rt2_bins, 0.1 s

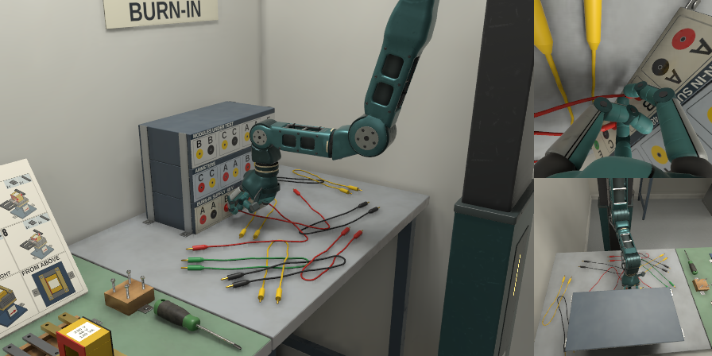R 505 53 881, 63 1 -78, 78 0 63, 17, tips 0 30 106, 9 5 149, -9 5 149. Base. Camera -316 1080 1441, 54 -77 -34, -82 -58 -1

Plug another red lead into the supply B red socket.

0 126 129 128 128 128 128 219 128 128 128 128 128 128 128 128 128 128 128 128
